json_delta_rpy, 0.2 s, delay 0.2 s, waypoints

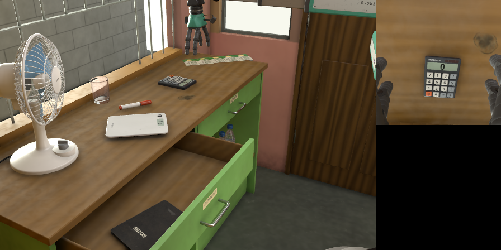R 836 -156 329, -5 1 -100, 8 100 0, 126, tips 18 -74 147, 18 74 147, -18 74 147, -18 -74 147. Camera 279 1451 805, 32 -83 -45, -94 -35 -2

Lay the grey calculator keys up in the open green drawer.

{"arm": {"position": {"x": 85.4, "y": -0.4, "z": 0.0}, "rotation": {"roll": 0.0, "pitch": 3.0, "yaw": -4.8}}}
